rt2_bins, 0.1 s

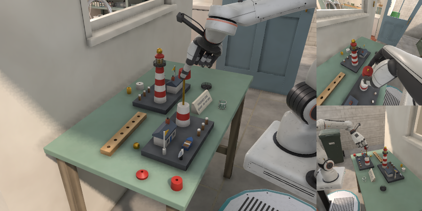R 461 179 264, 40 16 -90, 38 -93 0, 22, tips 20 37 176, 21 97 178, 9 64 89, -15 61 79, -31 59 72. Base. Camera -68 939 666, 57 -64 -51, -76 -65 -2

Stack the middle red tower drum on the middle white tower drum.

0 128 128 112 130 128 128 242 128 128 128 128 128 128 128 128 128 128 128 128 128 128 128 128 128 128
